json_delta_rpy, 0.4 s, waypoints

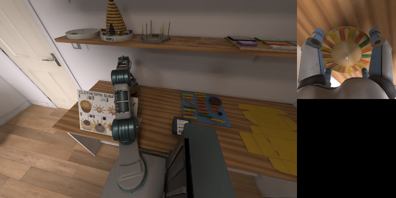R 291 -611 94, 0 1 -100, 96 27 0, 160, tips 0 -93 158, 93 0 158, 0 93 158, -93 0 158. Base. Head -78 44. Camera -43 82 675, 15 -70 -69, -98 -21 0

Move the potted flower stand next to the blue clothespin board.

{"arm": {"position": {"x": 0.2, "y": -0.7, "z": -2.9}, "rotation": {"roll": -0.1, "pitch": -0.2, "yaw": 0.1}, "thumb": {"thumb_x": 0.0, "thumb_y": 5.0, "thumb_z": 0.0}, "index": {"index_x": -5.0, "index_y": 0.0, "index_z": 0.0}, "middle": {"middle_x": 0.0, "middle_y": -5.0, "middle_z": 0.0}, "ring": {"ring_x": 5.0, "ring_y": 0.0, "ring_z": 0.0}}, "base": {"forward": 0.2, "left": 0.0, "turn_left": 0.0}, "head": {"pan": 0.1, "tilt": 0.0}}
